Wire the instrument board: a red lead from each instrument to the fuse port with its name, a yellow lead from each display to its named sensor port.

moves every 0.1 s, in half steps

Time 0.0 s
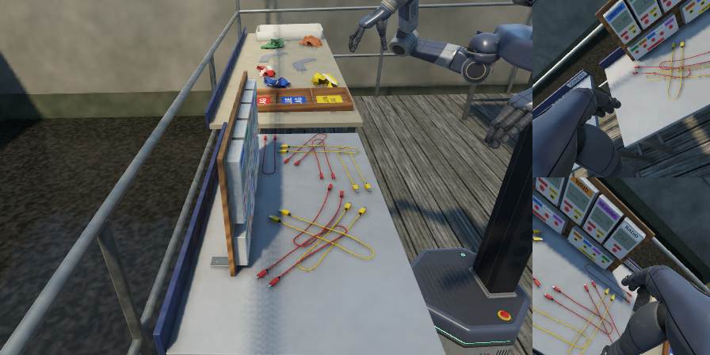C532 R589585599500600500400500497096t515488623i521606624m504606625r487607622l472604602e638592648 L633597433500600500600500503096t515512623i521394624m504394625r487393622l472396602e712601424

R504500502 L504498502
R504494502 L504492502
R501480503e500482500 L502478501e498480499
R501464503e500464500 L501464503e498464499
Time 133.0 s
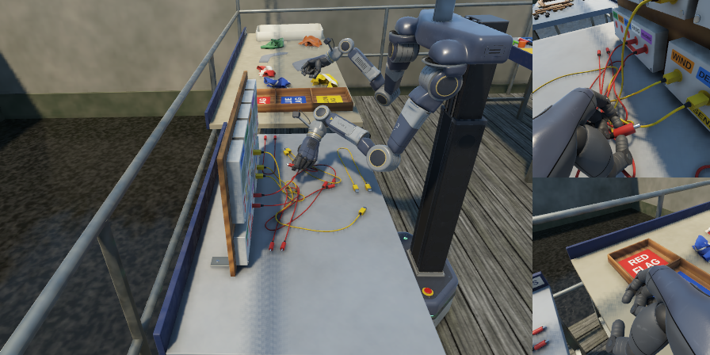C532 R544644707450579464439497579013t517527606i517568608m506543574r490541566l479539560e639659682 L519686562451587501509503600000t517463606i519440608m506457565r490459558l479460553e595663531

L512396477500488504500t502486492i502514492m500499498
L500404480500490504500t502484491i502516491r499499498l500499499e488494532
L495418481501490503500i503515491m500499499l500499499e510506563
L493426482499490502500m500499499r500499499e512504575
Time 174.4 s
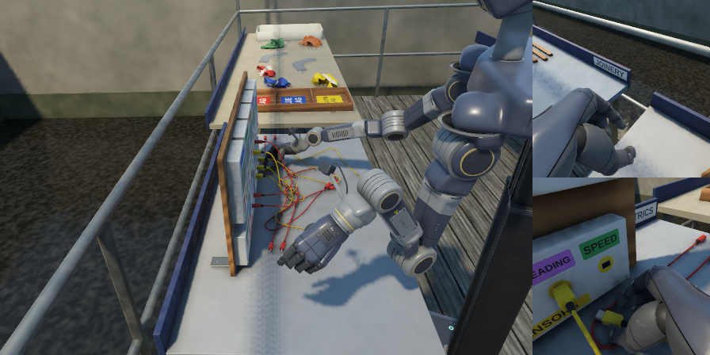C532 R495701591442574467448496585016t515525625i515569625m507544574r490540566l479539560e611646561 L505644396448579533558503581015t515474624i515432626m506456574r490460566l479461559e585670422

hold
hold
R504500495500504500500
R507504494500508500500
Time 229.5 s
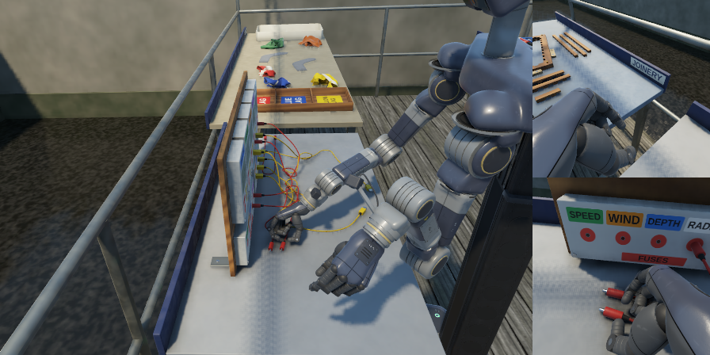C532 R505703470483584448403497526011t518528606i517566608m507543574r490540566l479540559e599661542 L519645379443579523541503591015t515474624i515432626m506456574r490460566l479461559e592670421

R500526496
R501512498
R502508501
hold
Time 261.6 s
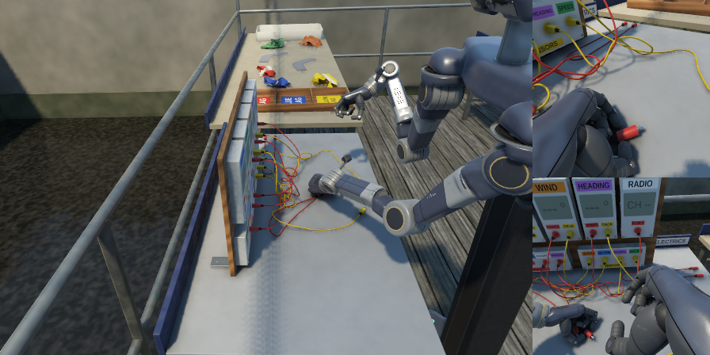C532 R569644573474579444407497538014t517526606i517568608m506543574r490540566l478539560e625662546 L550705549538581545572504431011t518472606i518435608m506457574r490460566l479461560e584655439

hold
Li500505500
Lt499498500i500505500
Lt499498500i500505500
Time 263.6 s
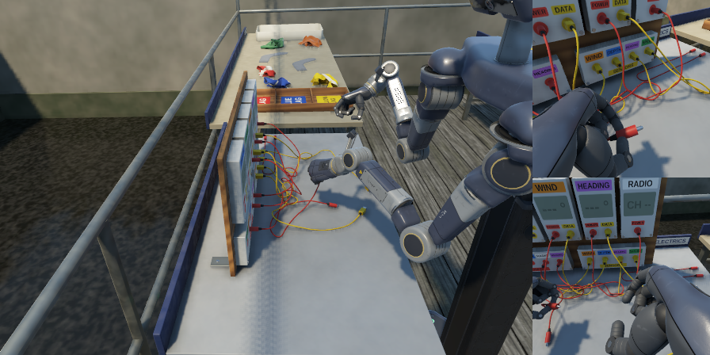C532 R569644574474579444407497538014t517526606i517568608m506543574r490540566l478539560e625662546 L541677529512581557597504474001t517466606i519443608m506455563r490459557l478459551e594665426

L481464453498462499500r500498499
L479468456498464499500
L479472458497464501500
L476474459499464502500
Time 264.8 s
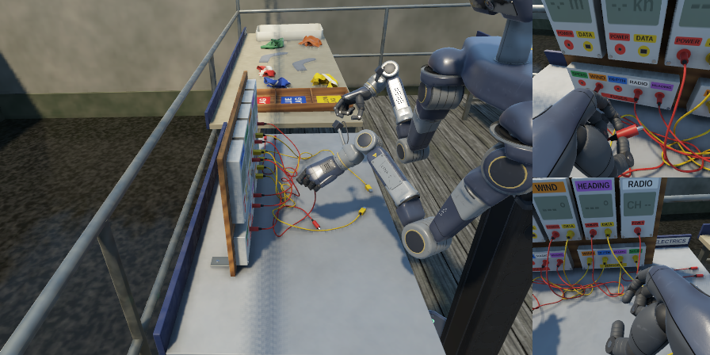C532 R569644574474579444407497538014t517526606i517568608m506543574r490540566l478539560e625662546 L525666499467583545584504554002t518466606i519443608m506455562r490457556l478458551e596664429

L488514441500462500500
L488518441500462500500
L487520440498464499500
L487520440498464499500
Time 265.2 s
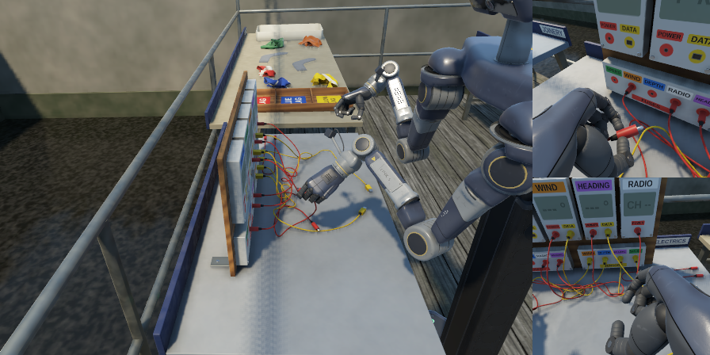C532 R569644573474579444407497538014t517526606i517568608m506543574r490540566l478539560e625662546 L522670486456583534565504576002t518466606i519443608m506455563r490457556l478458551e597665428

L486520442498464499500
L484520445499464497500
L483522447501464498500
L483522447500464500500
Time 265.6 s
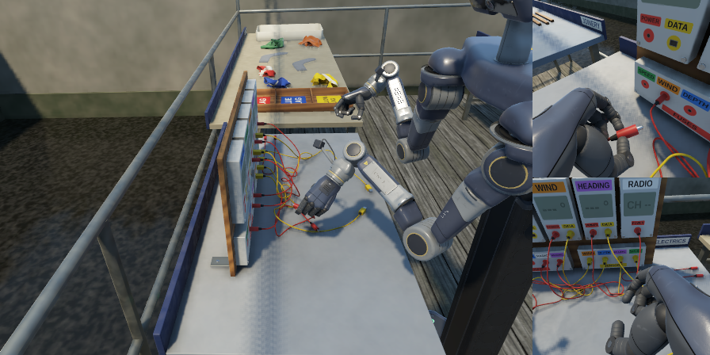C532 R569644573474579444407497538014t517526606i517568608m506543574r490540566l478539560e625662546 L518675473450584521542503590002t518466606i519443608m506455563r490457556l478458551e596664429

L483522449498462499500
L480524450498462499500
L476524450500464500500
L467528451501464498500
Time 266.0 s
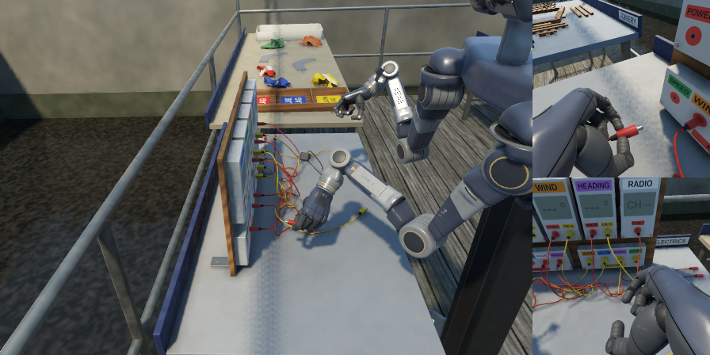C532 R569644574474579444407497538014t517526606i517568608m506543574r490540566l478539560e625662546 L513680462446584505515504599002t518466606i519443608m506455563r490457556l478458551e593663431

L456528455501466498500
L439530465500474500500
L429528478500484500500t500491496i501509494
L437520490500492500500i501509495
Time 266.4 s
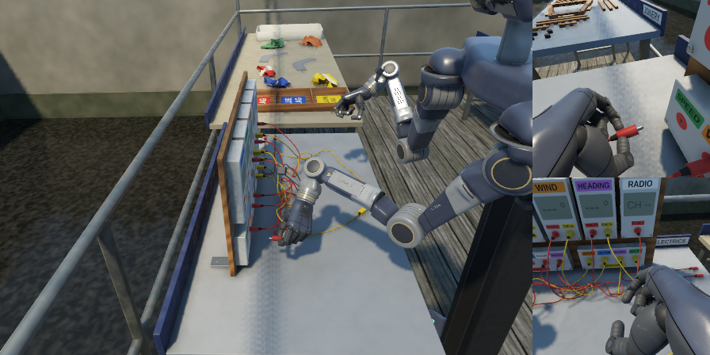C532 R569644573474579444407497538014t517526606i517568608m506543574r490540566l478539560e625662546 L500687454447585494495504600002t518466606i519443608m506455563r490457556l478458551e584657435

L453512497t501490495i502510494
L478504499t501488494i502512493
L496500498t501489495i502511494
Lt501492496i499508495
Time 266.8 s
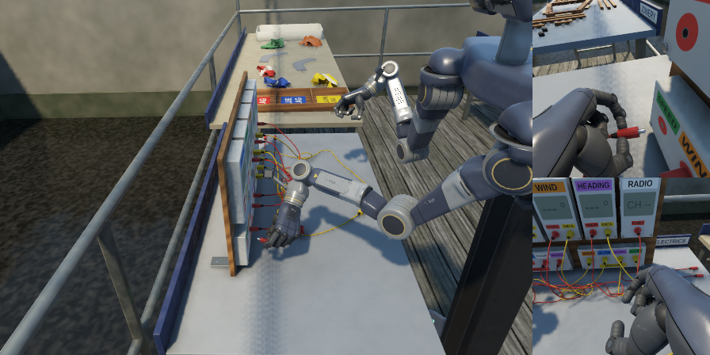C532 R569644574474579444407497538014t517526606i517568608m506543574r490540566l478539560e625663546 L493689454447585494494504600001t516466606i523444608m506455563r490457556l478458551e580653437

hold
L501498498
hold
L501498498
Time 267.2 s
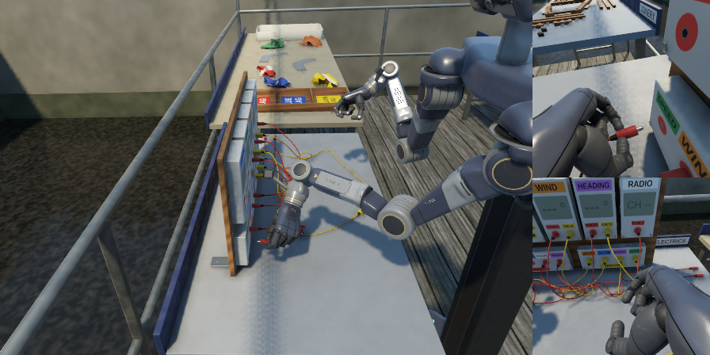C532 R569644574474579444407497538014t517526606i517568608m506543574r490540566l478539560e625662546 L493689454447585494494504600002t517466606i519443608m506455563r490457556l478458551e580653437

L486502498500504500500
L470504500500508500500
L470502498
L479500498500502500500
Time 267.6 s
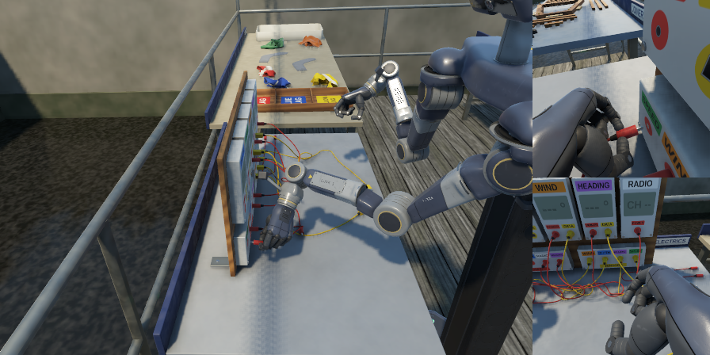C532 R569644574474579444407497538014t517526606i517568608m506543574r490540566l478539560e625662546 L487690454447585496498504600002t518466606i519443608m506455563r490457556l478458551e577651437

L486498498
L489498500
L494498499
hold
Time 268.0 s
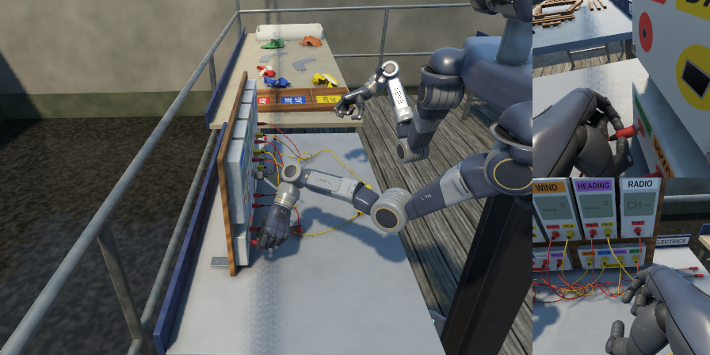C532 R569644573474579444407497538014t517526606i517568608m506543574r490540566l478539560e625662546 L485690454447585495498504600002t517466606i519443608m506455563r490457556l478458551e575648438

L499498497t502490495i502510494
Lt502488494i502512493
Lt503487493i502513491
Lt503484491i502516489
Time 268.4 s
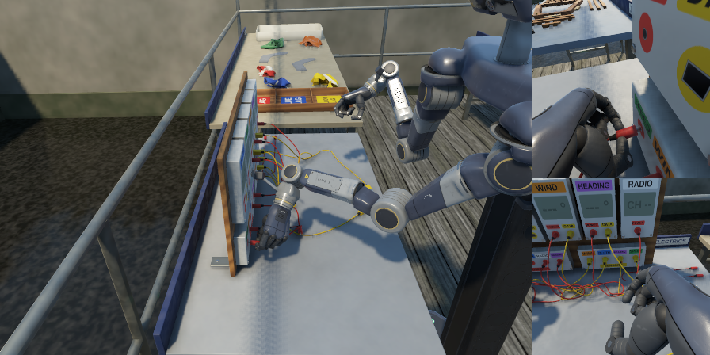C532 R569644573474579444407497538014t517526606i517568608m506543574r490540566l478539560e625662546 L485690454447585496498504600002t517466606i518443607m506455563r490457556l478458551e575648438

L500494500t504476485i504522483
L500490500500498500500t505473482i506524481
L497490501i506525480
L493492501t505473481
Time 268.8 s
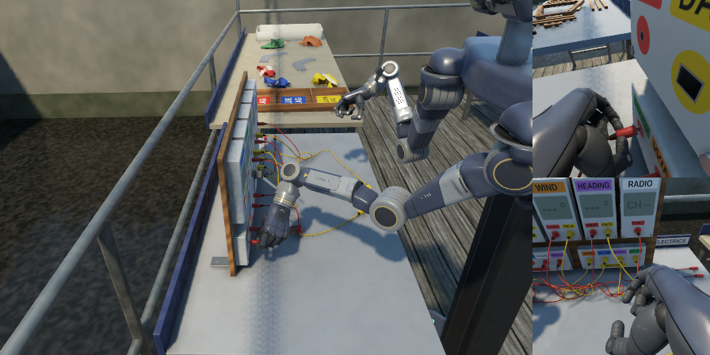C532 R569644573474579444407497538014t517526606i517568608m506543574r490540566l478539560e625663546 L485689455448585495497504600001t517465606i518443608m506455563r490457556l478458551e574647439

L490492502
L488490503
L486490503
L485492504
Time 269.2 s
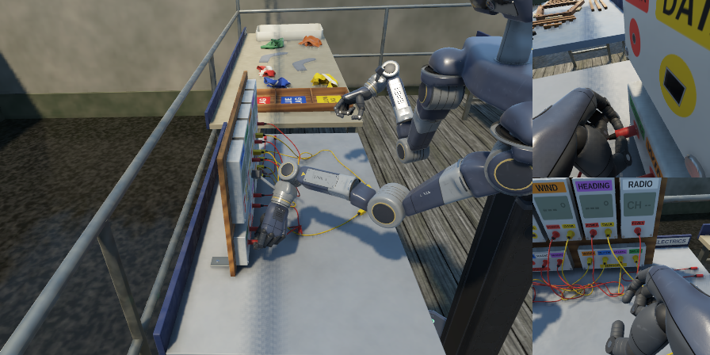C532 R569644573474579444407497538014t517526606i517568608m506543574r490540566l478539560e625662546 L484689455448585495497504600000t516464606i518442608m506455563r490457556l478458551e573645440

L485490504
L482490506
hold
hold
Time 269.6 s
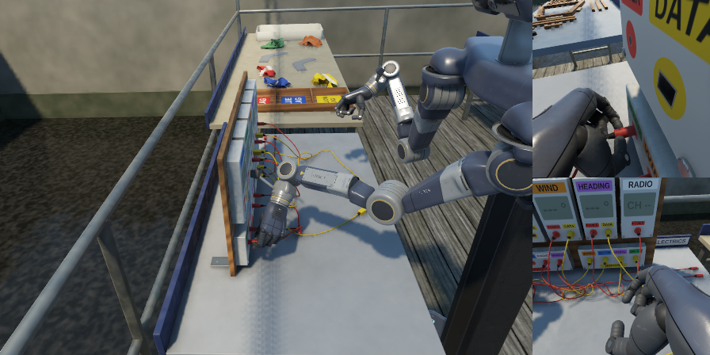C532 R570644573474579444407496538014t517526606i517568608m506543574r490540566l478539560e625662546 L483689455448585494496504600000t515463605i518441608m506455563r490457556l478458551e571644440

hold
L493496501t504484490i504518489
L501498498t501497499i501504499
L503496499t500501500i500499500
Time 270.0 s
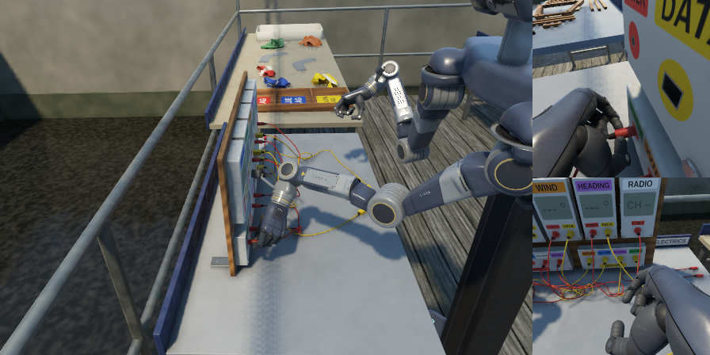C532 R569644574474579444407497538014t517526606i517568608m506543574r490540566l478539560e625662546 L483688455447585495497504600001t515464606i518441609m506455563r490457556l478458551e573645440

L503492499t500502500i500498500
L509476499t500504501i500497500
L525458498t500506501i499495499m500500502r500501501l500501501
L552450496t501506500i499494499m500501506r500500503l501503503
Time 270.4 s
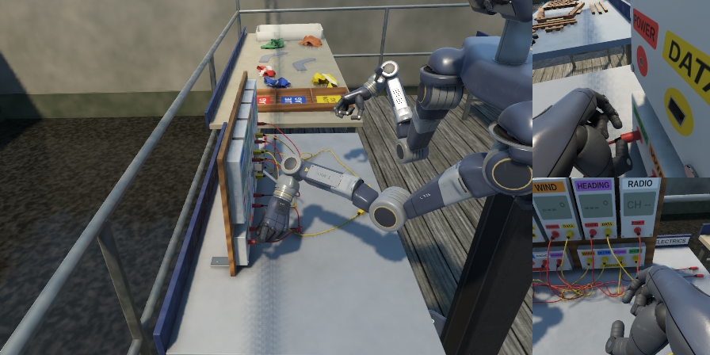C532 R569644574474579444407497538014t517526606i517568608m506543574r490540566l478539560e625662546 L487682455447585495497504600009t515469607i518436608m506455564r490458557l478459551e574648439

L575452497500504500500m500502507r500501504l500502505
L578462505500516500500t502502500i500499500m500501507r500503504
L571474513500528500500m500500505r500502505l500500502
L554484517500534500500m500500504r500500504l501500502
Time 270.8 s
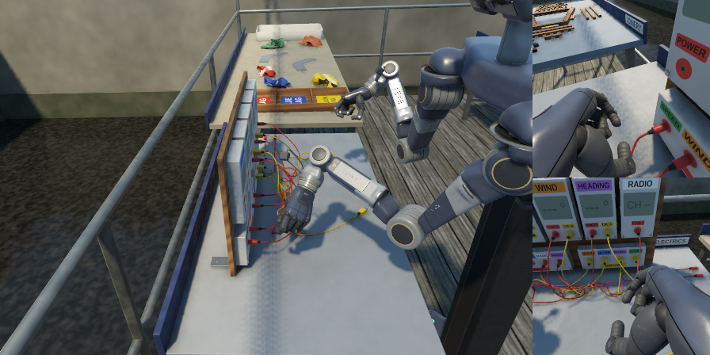C532 R569644573474579444407497538014t517526606i517568608m506543574r490540566l478539560e625663546 L502675457447585504512504599012t517472606i517434608m506457572r490460562l478461556e585658433

L541490522500534500500m500500502r500500504
L533492525499536502500r500500502l500500502
L530492526499536502500r500500502l500500502
L527490529500536500500r500500501
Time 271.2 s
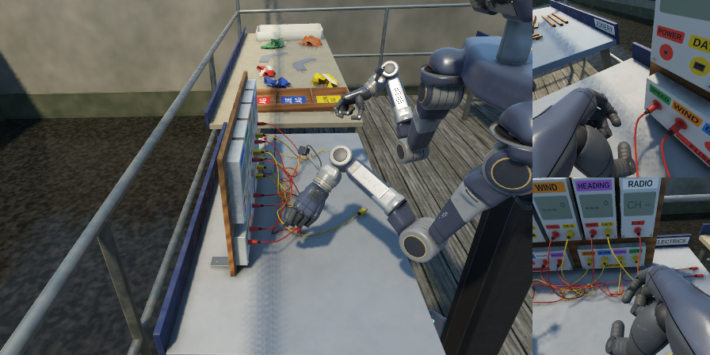C532 R569644573474579444407497538014t517526606i517568608m506543574r490540566l478539560e625662546 L509673464449584517539504592012t517472607i517434608m506457574r490460566l478461559e593664427

L527490529500536500500
L529490528502536501500
L531492524502536501500
L533490520502536501500
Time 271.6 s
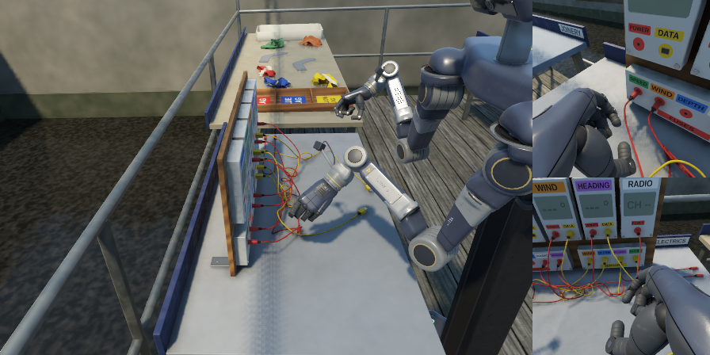C532 R569644574474579444407497538014t517526606i517568608m506543574r490540566l478539560e625662546 L516671471456584531562504578012t517472607i517434608m506457574r490460566l478461559e598667422

L536490518500536500500
L539490515500536500500
L540492513502536501500
L542492514502536501500
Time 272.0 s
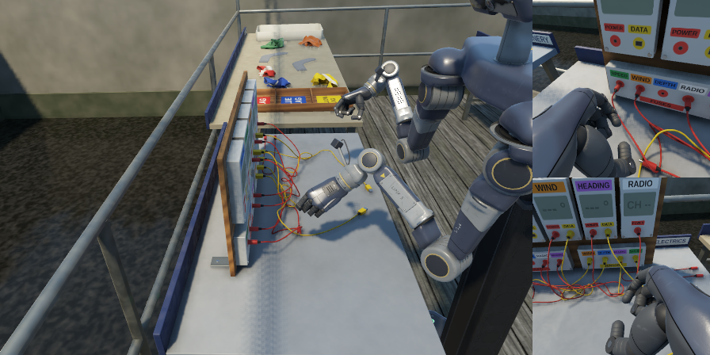C532 R569644573474579444407497538014t517526606i517568608m506543574r490540566l478539560e625662546 L524669475466584542581504558012t517472607i517434608m506457574r490460566l478461559e604670416

L543492512500534500500
L538490508500532500500
L533492505502526501500
L519496502502516501500
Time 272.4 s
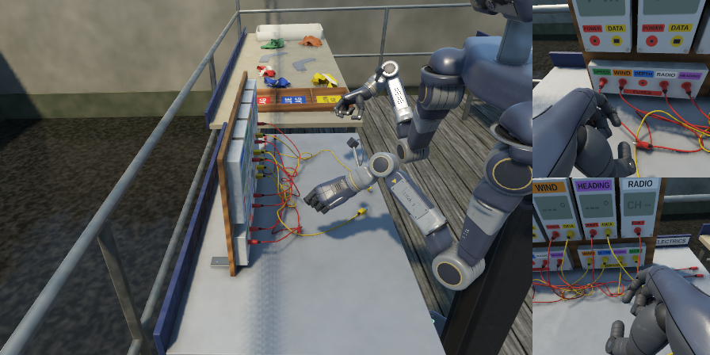C532 R569644573474579444407497538014t517526606i517568608m506543574r490540566l478539560e625662546 L532668477475584549592504539012t517472607i517434608m506457574r490460566l478461559e609671411

L507498499
hold
hold
hold
B501496498
